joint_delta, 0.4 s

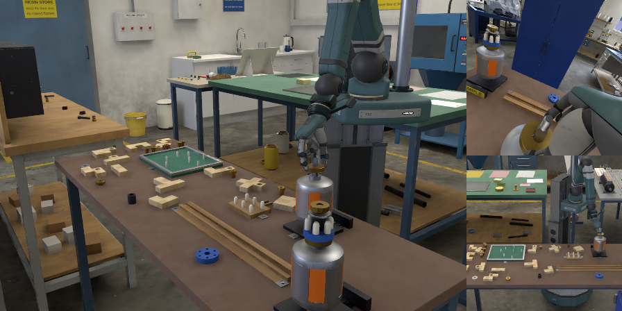R joints 41 23 139 -23 31, 421 -273 194, 31 15 -94, 41 -91 0, 28, tips 16 16 124, 16 74 125, 6 45 63. Torso joints 732. Base. Camera 1526 -570 569, -95 7 -29, 8 100 -2

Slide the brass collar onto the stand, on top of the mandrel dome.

R500529497473500485t502521496i501481496m500500500 B500500500
